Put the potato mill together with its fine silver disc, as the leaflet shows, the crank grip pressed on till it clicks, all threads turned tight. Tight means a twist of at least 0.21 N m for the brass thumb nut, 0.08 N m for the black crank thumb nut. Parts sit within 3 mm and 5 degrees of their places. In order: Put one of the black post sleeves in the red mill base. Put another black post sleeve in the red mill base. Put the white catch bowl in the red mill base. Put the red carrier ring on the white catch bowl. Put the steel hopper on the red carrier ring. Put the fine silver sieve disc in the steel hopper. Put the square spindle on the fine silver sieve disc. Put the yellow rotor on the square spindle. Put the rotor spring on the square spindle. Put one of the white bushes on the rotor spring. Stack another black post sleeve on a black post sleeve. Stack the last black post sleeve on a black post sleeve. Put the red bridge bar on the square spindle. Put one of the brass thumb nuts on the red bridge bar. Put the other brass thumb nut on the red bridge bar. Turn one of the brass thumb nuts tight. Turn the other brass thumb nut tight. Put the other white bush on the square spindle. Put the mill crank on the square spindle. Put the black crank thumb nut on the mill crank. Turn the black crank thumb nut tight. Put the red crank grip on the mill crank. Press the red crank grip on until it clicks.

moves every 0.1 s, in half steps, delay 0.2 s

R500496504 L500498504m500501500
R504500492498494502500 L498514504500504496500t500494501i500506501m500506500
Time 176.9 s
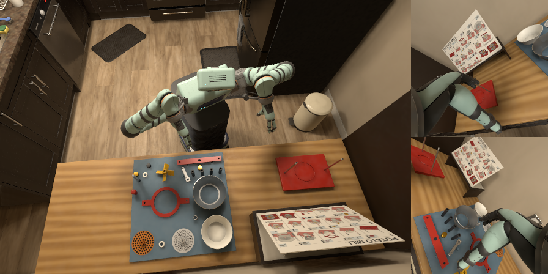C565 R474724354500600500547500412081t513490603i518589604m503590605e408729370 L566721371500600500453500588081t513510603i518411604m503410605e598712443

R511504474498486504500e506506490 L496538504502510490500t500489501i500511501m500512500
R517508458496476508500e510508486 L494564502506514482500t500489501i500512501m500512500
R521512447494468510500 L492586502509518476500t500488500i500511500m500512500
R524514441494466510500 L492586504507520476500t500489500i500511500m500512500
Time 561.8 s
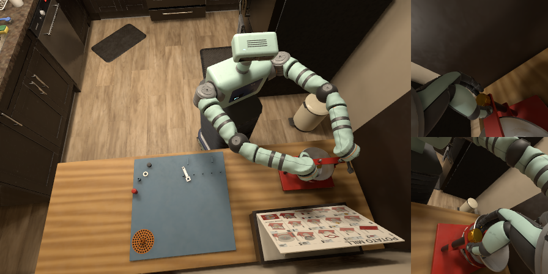C565 R607749333500600500562500579032t513517604i517561605m503562605e533722347 L664748337500600500406500466032t513483604i518439606m503438605e638707405

R496498502500560500500t500504500m500499500 L498498504500558502500t500499500m500501500
R496498502500590500500t501519494i500487496m500495498 L498498504500586502500t501489498i500509498m500504499
R496498502500602498500t504534484i499476491m501488495 L498496504500598500500t502474490i499518493m500509496
R498496502500604498500t505536480i499473488m501487494 L500496504500600500500t504465484i499523490m500512495e564520566
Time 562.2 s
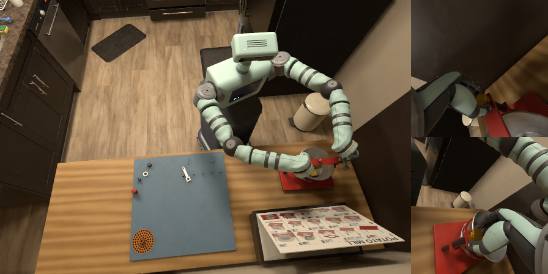C565 R607749333499600500585501553024t513522604i518559605m503558605e521724341 L664749337500600500400500499024t513480604i518444606m503443605e650706414

R498496502500604500500t505531485i499476491m500490496e466464493 L502494504500602502500t501472489i499518493m500508497
R498496502500604500500t504528487i499478492m500489496 L504494504498604502500t499477492i500516495
R498496502500604500500t503522491i499482494m500492497 L504494504498602502500t497483494i501512496m501504499
R498496502500604500500t503515495i498486496m501495499 L504494502498602500500t496488497i500508498m501502500
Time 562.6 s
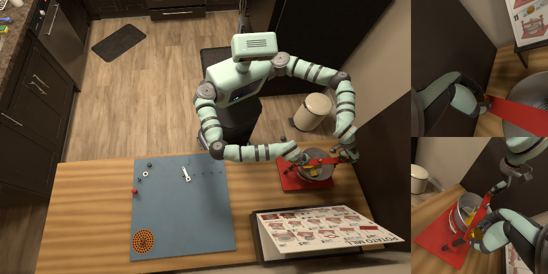C565 R607749333499600500595501468018t512526603i519558605m503555604e512716339 L663749337500600501434499575017t516477604i517447605m503446604e663712428

R498496500500606500500t502510497i499489497m501497499 L504496502498600500500t495491498i500506498m501501500
R498496500498606500500t501506498i499492498m501498500 L506496500500600500500t494494498i500504499
R498498500498606500500t500504499i499494499m500499500 L506496500500602500500t494495499i500503499m500499500
R498496500500598500500t500501500i499496500m500501501 L504496500500600502500t494496499i499502499
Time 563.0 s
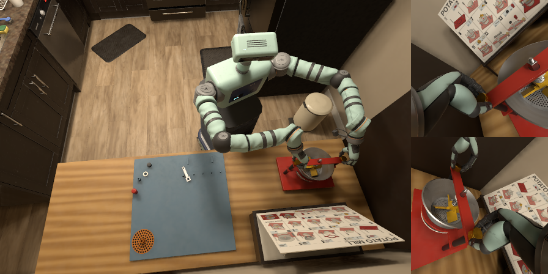C565 R607749333500600500543501410019t514525604i518558605m504555604e522702345 L663748337501600501505499600020t516479605i518447605m504446605e666720431

R500496500498560500500t500501500i499497500m500502501 L502496498500588502500t495497499i499502499
R498496500498520500500m500501500 L500496496500574502500t498498499
Rt502503499i500498499 L496498498500564500500t501500500
R496498502500500498500 L492498504500540500500i500504499
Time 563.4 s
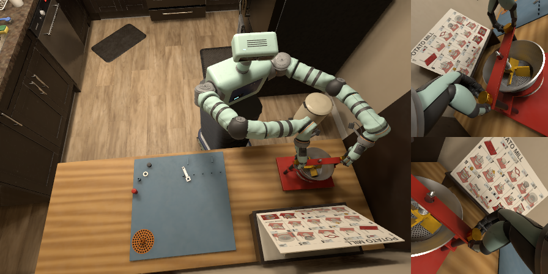C565 R607749333499600500498499400022t512522604i517557606m504556605e532696353 L664748337500600500561500579021t511478604i518443606m504445605e657722418

Rt502503500i500499500 Lt502498500i500505499
Rt502507499i500499500m500499500 Lt502496499m500501500
Rt502512498i500495499m500498500 Lt502495499
R498496502t502509498i500495499 Lt501497500i500504500
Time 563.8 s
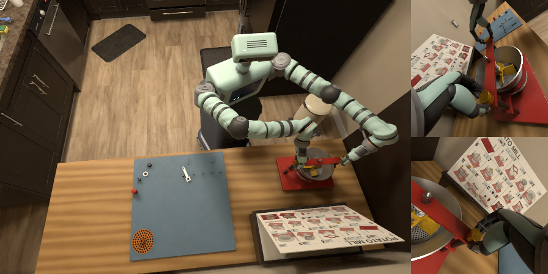C565 R607749333500600500497500400023t513521604i518557605m504556605e532696353 L664748336499600500578500562021t511479604i518444605m504445605e651719411

R498496502500498500500t501502500i500498500m500500499 L494496504500498498500t501500500i500502500m500499500
R498498500500494500500t500498500i500501500m500502500 L496496504500494498500t500502500i500500499
R498498500500486500500t500497500i500501500m500503500 L496498506500484500500t500502500i500499499m500498500
R498498502500472500500t500497500i500502500m500503501 L496498506500470500500t500503500i500498500m500497500
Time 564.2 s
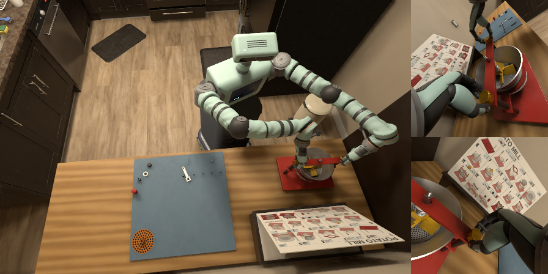C565 R607748333500600500498500400021t512522604i518557606m504555604e532696353 L664748336500600500578500563021t511479604i518444606m504445605e651719412

R498498502502440500500t501497500i500503500m500504500 L498496504500442500500t500503500i500497500m500496500
R496496502502412500500t501496500i500504500m500504500 L496496504500414500500t500504500i500496500m500495500e554504573
R494496500500398498500m500504500 L494496504498402500500t500502500i500496500
R494496500500396498500t500498500 L494496502498400500500t501502500m500497500
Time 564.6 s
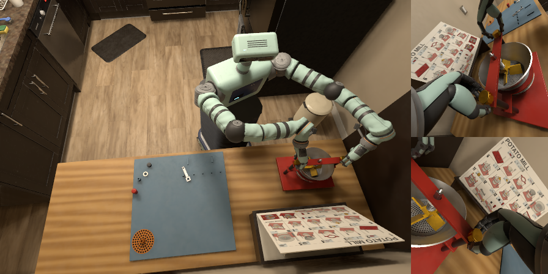C565 R607749333499600500532501405028t512518604i518560606m504559605e522702346 L665748337501600501552499585028t511482604i518441605m504442605e663722425

R494498498500396498500 L494498502498400500500
R498498498502396498500 L498498502498398502500
R500498500502394500500 L498498500498398502500
R500498500500396500500 L498496500500398500500t501500500
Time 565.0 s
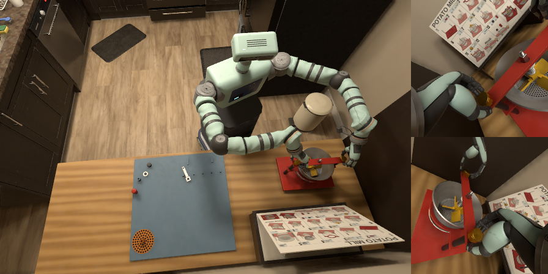C565 R607748333499600500594501465033t513516604i518562606m504562605e512716339 L664748337500600500469500595033t512484604i518438606m504438605e666715432

R498498500500396498500 L498494502500398500500
R498498502500394498500 L498494502500398500500
R498498502500394500500 L498496502500398498500
R498498504500402500500 L496496502502398498500
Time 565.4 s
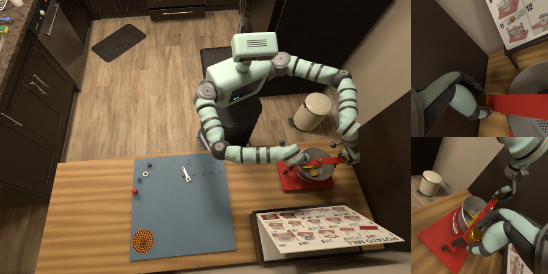C565 R607749332499600500594501533033t513516604i518562606m504562605e520724341 L664749337499600500416500555033t512484604i518438606m504438605e658708422

R500496506498440498500 L496496502502398500500
R498496506498480500500 L496494502500406500500
L492492504500442498500
hold
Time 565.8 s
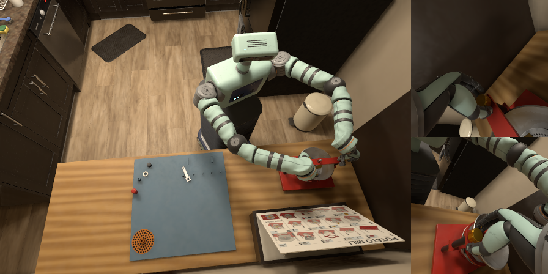C565 R607749333500600501561499579033t513516604i518562606m504562605e534722347 L665748336500600500404500473033t513484604i518438606m504438605e640706406

hold
hold
hold
R498498502
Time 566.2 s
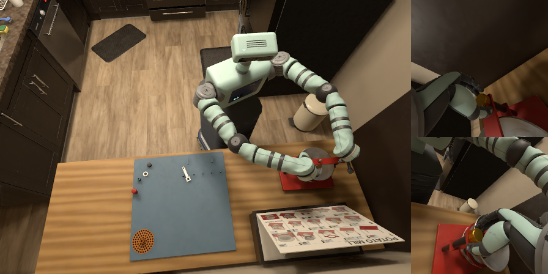C565 R607748333500600500561500579033t513516604i518562606m504562605e534722347 L664748337501600500406500465033t513484604i518438606m504438605e637706404

Rt500506500i500494500m500496500 L496498502t500496500i500506499m500504500
R496496502500502500500 L496498502500502500500i500506499
R496496502500510500500m500496500 L498498504500510500500t500496500i500505500m500504500
R496498504500520500500t500504499i500496499m499500500 L498496506500520500500t500496500m500503500
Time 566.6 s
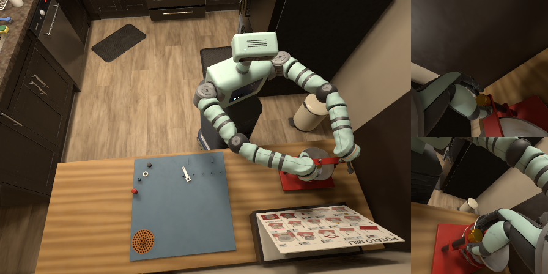C565 R607749333500600500561500579029t513518605i518559606m504560605e534722347 L664748336500600500406500465030t513482604i518441605m504440605e637707404

R496498502500544500500t501515495i499488496m500497498 L498496506500542500500t500496500i499502500m500501500
R496498500498576500500t502522492i499484495m500494498 L498498504500572502500t501481494i499511496m500506498
R496496502498596500500t503523491i499482494m501493498 L498498504500594502500t503468486i499520492m500510496e574504564
R498496502500604498500t503525490i499479492m500493498 L500496504500600500500t502468485m500510496
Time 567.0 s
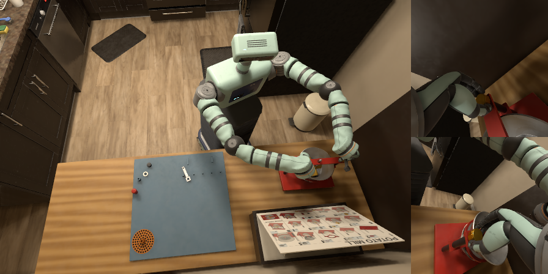C565 R607749333499600500580501560021t513524603i518558605m503557604e523724342 L664748336500600500401500490023t514479604i518445605m504443605e647705412

R498496502500606498500t503523490 L504496506500602500500t500472488m501510497
R498496502500604498500t503519492i499483494m500495498 L506496506498602502500t498476491i499514495m501509497
R498496500500604500500t502514495i499487496m500497499 L506494504498602502500t495482494i499510497m501505498
R498496500500606500500t502510497i499489497m501499499 L506496502500602500500t493487496i500506499m500503499
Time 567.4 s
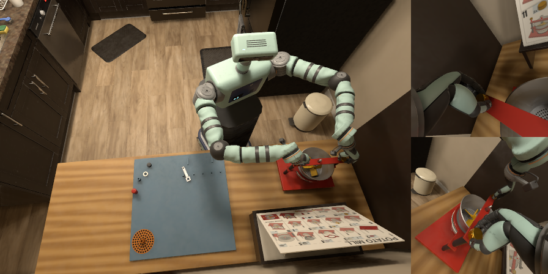C565 R607749333499600500599501487019t512526603i519558605m503556604e512717339 L663749336500600501421500561016t518475603i518448604m503446604e661710426

R498496500500606500500t501507498i498491497 L508496502500602500500t492491498i500503500m500501500
R498498500498606500500t501506499i498492498m501500500 L508496502498602500500t491493498i500501500m500500501
R498498500498606500500i499490497 L508496500498600502500t491495499i500499500m500499501
R498496500498604502500t500511497i499488497m500498500 L508498500500600502500t493496499i500499500
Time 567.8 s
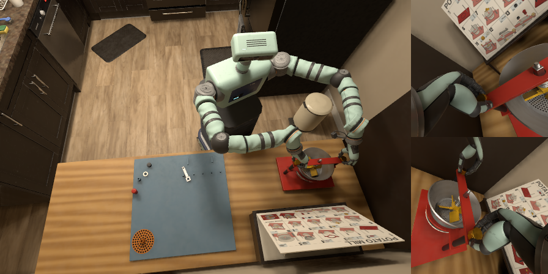C565 R607749333500600501560501420020t514525603i518558605m504557604e520703344 L663748337500600501486499599018t518478604i518448605m503446604e666718432

R498496498498580502500t501518494i499483495m500496499 L506498498500594500500t494496499m500499500
R496496498498538500500t501519493 L500498496498578500500t496497499i500502500
Rt502521493i499484495m500494499 L496498498500564500500t500499500
Rt503518494i499486496m500496499 L492496500500554500500t501500500i499502499m500499500
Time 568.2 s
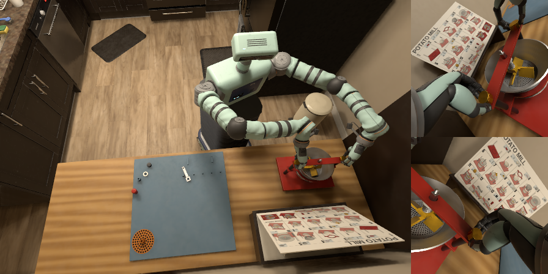C565 R607749333500600500498500400019t512524604i518556605m504555604e532695353 L665748336500600500560500580021t511478604i518443606m503445605e659722421

R494496500500500500500t503516496i499488497m500498500 L492496504500530500500
Rt502512497i499492498m499500500
Rt501509498i499494498m500501500 Lt501498500i500503500m500501500
Rt501506499i499495499m500502501 L494498506t501496500i500505500m500502500
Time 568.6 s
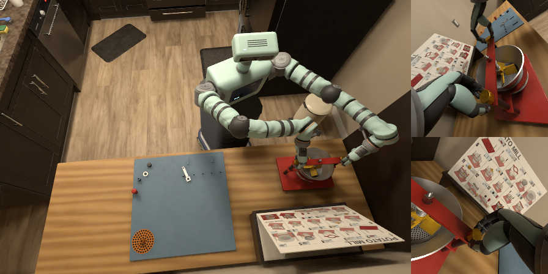C565 R607749333500600500497500400020t513523604i518556605m504554604e533695354 L664748336499600500578501562021t512478604i517443605m503444605e650718411

Rt501504499i499496499m500502500
Rt501503499i499497499 Lt501497499
Rt500502500i500498500 Lt501498499i500503499
R496498500500496500500t500501500i500499500m500499500 Lt500499500i500500499m500499500
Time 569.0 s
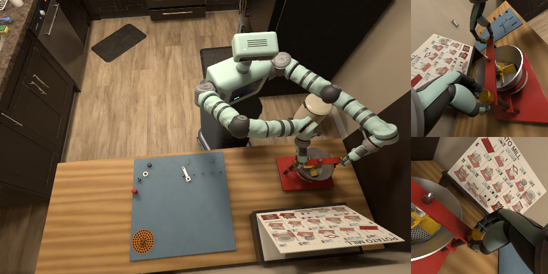C565 R607749333500600500497500400022t513522604i518556605m504556605e533695354 L664748336500600500578500563019t512477605i517444606m503446605e650718411

R496498502500492500500t499500500i500501500m500500501 L494496504500494500500t500501500i500499500
R496498502500484500500t500499500i500502500m500501501 L496496504500482500500t500501500i500498500m500497500
R496498502500466500500i500502500m500502500 L496496504500466498500t500502500i500497500m500497500
R498496502502434498500t500498500i500503500m500503500 L496498506500436498500t500503500i500497500m500496500
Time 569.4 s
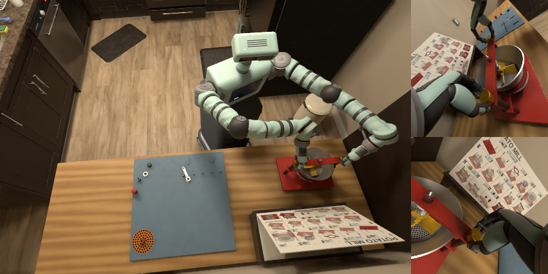C565 R607749333499600500507500400025t513520605i518558606m503557605e531696352 L664748336500600500571500570023t512479604i517442606m503444605e653720414

R498496500502408498500t500496500i500505500m500504500 L496498506500410500500t501506500i500494500m500494500e558502580
R496496500500396500500i500504500m500504500 L494496504498400500500i500496500
R496496500500394500500i500502500 L494496502498400500500t501503500
R496498500502394498500 L496496500498400502500
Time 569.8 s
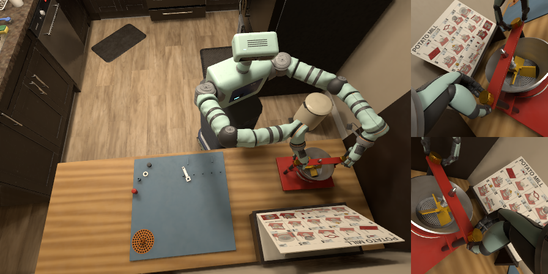C565 R607749333499600500569501428032t513517605i518563606m503561605e518705343 L664749337501600501512499599033t512484604i517437606m503438605e665720430

R498498498502396498500 L498496500498400502500
R500498498500396498500 L498496502500398500500i500501500
R500498500500396498500 L498496502500398500500
R500498500500394498500 L498496500500398500500t500499500
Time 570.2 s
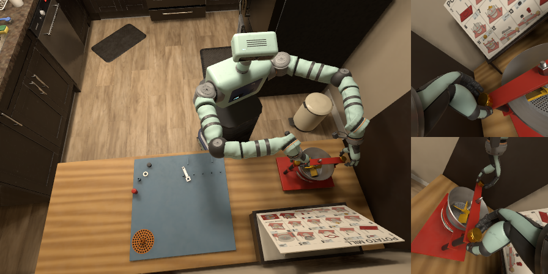C565 R607749333499600500599501488033t513516605i518563606m503562605e512718339 L664749337500600501448499585035t512485604i517437606m503438605e664712430

R500498502500394500500 L498496502500398500500
R500498502500396500500 L498496502500398498500
R500496504500408498500 L498494502502398498500
R500496506500448498500 L496494502502398500500
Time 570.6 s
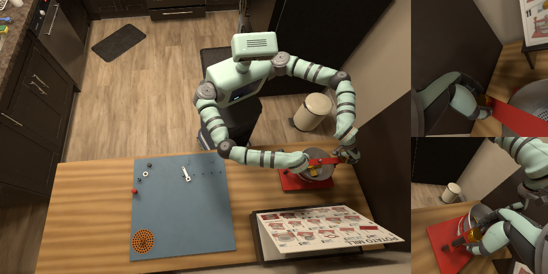C565 R607749332500600500578500563033t513516605i518563606m503562605e527723344 L664749336500600499403500525034t512485605i517438606m503438605e653706418

R498498506498484500500 L494494502500410498500
L490494504500450498500
R494496502
L496496506500498500500
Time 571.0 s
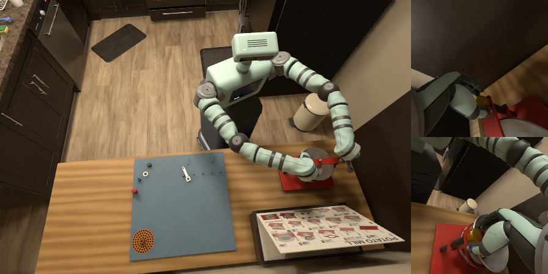C565 R608749332501600501561499580033t513516605i518563606m503562605e534722348 L664748336500600500406500466034t512484605i517438606m503438605e637706404

hold
hold
hold
R496498502500502500500t500502500i500497500m500499500 L496498502500502500500t500499500i500502500m500501500
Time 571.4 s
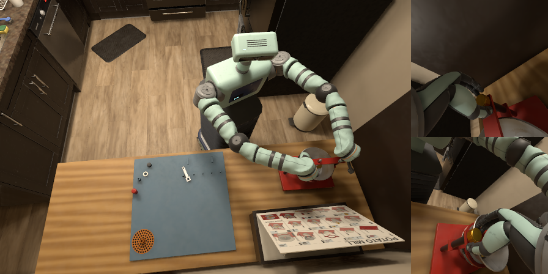C565 R608749332500600500561500579033t513516605i518563606m503562605e534721348 L664748336500600500406500465034t512484605i517438606m503438605e637706404

R496496504500506500500t500506500i500494500m500495500 L498498504500506500500t500495500i500506500m500505500
R496496504500514500500 L498498504500514500500
R498496504500528500500t500502500i500498500m500498500 L498496504500528500500t500495500m500505500
R498498502500560502500t501510497i499492498m500498499 L500496506500558500500t501489498i500508498m500503499
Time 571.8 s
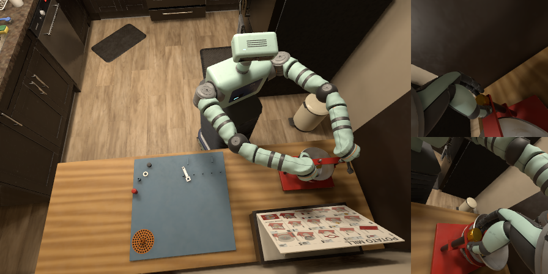C565 R608749332500600500565500576025t513520605i518558606m503558605e532722346 L664749336500600500405500470026t512481605i517442606m503441605e638706405

R496498500500590500500t502520493i499485495m500495498 L498498506500586502500t502477493i500515495m500507498
R496496502500602498500t502521493i499484495m500494498 L500496506500598502500t499498500i500499500m500501500e574508568
R498496504500604500500t502520493i499483494e440484484 L504496506500600500500i500494501m500499501
R498496504500604500500t502518494 L504496506500602500500t495501500i500493501
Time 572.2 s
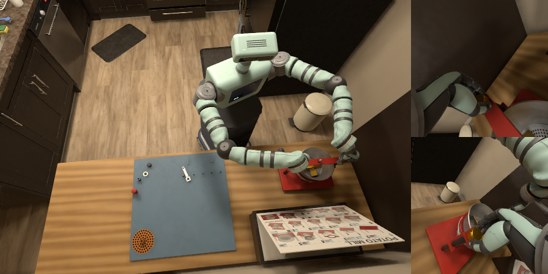C565 R607749332500600500597500526019t513525603i518558606m503555604e517723340 L663749336500600500404500527017t516476604i518449604m503444605e653705417

R500496504500604500500t503515495i499486496m500498499 L504498504500602502500t495499500i500497501
R500496502500604500500t503511497i499489497m500499500 L506498502498602502500t495498499
R500496502500606500500t504508498i499492498m501500500 L506498502498602502500t494496499i500501500
R500496502498606500500t503505499i499494498m500501500 L506498502498602500500
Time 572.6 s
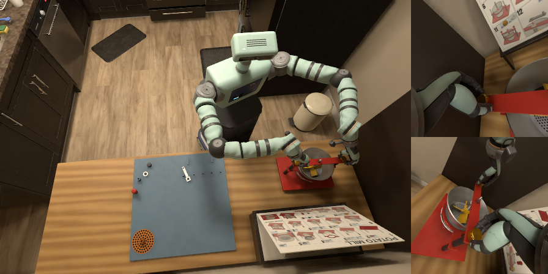C565 R607749333499600501587501450020t512524604i518557605m503555604e513713340 L663748336500600501450499586026t515482605i518443606m503443606e664712430

R500496500498604500500t502503499i499495498m500502500 L504498502498602502500t495493499
R500496500498604500500t502502499i500495499 L504498500500602502500t496492498
R500496500498598502500t502507498i500493498m500500501 L500498498500598502500t498492498
R498494500498562500500t504516496i500489497m500497499 L496500498498582502500
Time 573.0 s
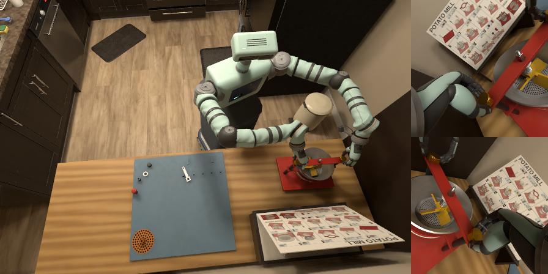C565 R607749333500600501525501403023t512522604i517557605m503557604e526700348 L665748337501600501524499597022t509479605i518444605m503443606e664720429

R496494502498522500500t505527490i499483495m500493498 L494498500498562500500t501496499
Rt507532486i499480492m500492496 L494496500500554498500t502497500
Rt506528488i499482493m500495498 L494496500500546498500t503498500
Rt505525491i499483494 L492496504502526498500t503499500i500502500
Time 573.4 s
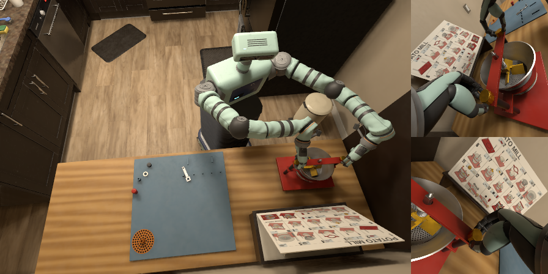C565 R607749333500600500497500400019t511523604i518555605m503554604e532696353 L665748336500600499570501571019t509475604i518442605m503443606e655720416

Rt505519494i499487496m501498500 L492498506502508498500t503500500
Rt504514497i500490498m501500501 Lt503500500
Rt504510498i500493499m500501501
Rt502506499i500495499 L494496504500498500500t503504501i500498500m500497500
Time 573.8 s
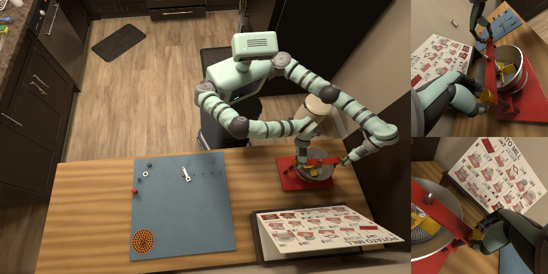C565 R607749333500600500497500400020t512523604i518556605m504555604e533696353 L665748336500600500578500562020t511476604i518443606m503443606e648717410

R498498500500498500500t500502499i499499499m500499499 L494496504500496500500t504508501i500495500m500494500
R498498500500492500500t499500499i499500499m500500499 L496496504500492500500t503509500i500494499
R496496500500484500500t500500499i499501500m500501500 L496498506500484500500t502507500i500496500
R496496500502466500500t500499500i500502500m500502500 L496498504500466500500t499502500
R498498502502434500500t500499500i500503500m500503500 L498498504500436498500e562514572
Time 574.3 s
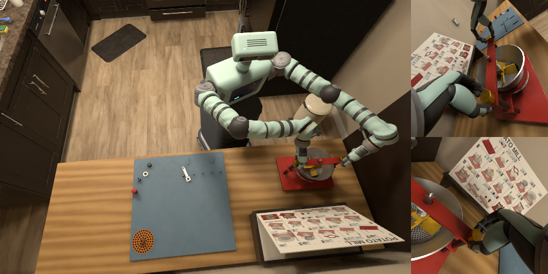C565 R607749333500600500501500400023t512521604i517557605m503555604e531696352 L665748335500600500575500566033t514484605i518438605m503438606e652719413

R496498502500408500500t500495500i500505500m500506500 L496496504500410500500
R494496500500396500500m500505501 L494498504498400500500t499499500
R496496500500394500500t500497500i501503500 L494496502498400500500
R496498500500396498500m500502501 L494496502498400502500
